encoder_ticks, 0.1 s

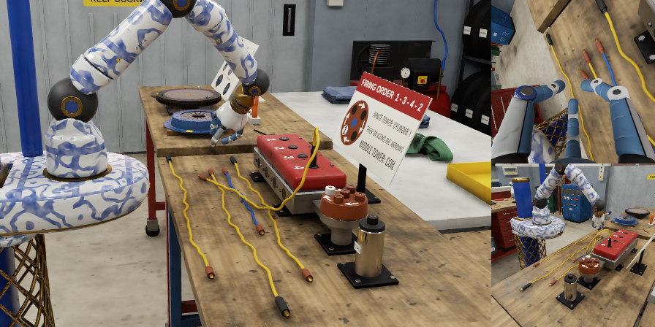R joints 0 39 17 102 35 56 53, 446 251 969, -30 58 -76, 35 -67 -65, 30, tips 0 -23 146, 20 11 147, -20 12 146. Torso joints 582. Base. Camera 150 -1378 1437, 22 92 -31, 97 -22 2
2051,2497,2247,3206,2445,2683,2648,30,0,-23,146,20,11,147,-20,12,146,582,0,0,2048

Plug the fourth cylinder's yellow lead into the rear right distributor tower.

2071,2590,2280,3199,2510,2644,2591,30,0,-23,146,20,11,147,-20,12,147,582,0,0,2048
